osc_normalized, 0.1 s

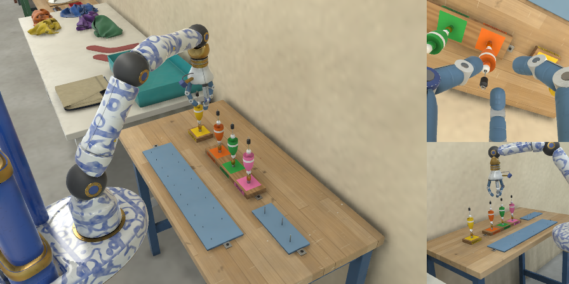R 573 58 265, 1 0 -100, 41 91 0, 36, tips 0 -26 147, 23 13 147, -22 12 147. Base. Camera -287 -910 979, 56 60 -57, 71 -71 -5

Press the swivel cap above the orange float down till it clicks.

[-0.118, 0.034, 0.018, 0.000, 0.000, 0.000, 0.44, 0.000, 0.000, 0.000, 0.000, 0.000, 0.000, 0.000, 0.000, 0.000, 0.000, 0.000, 0.000]
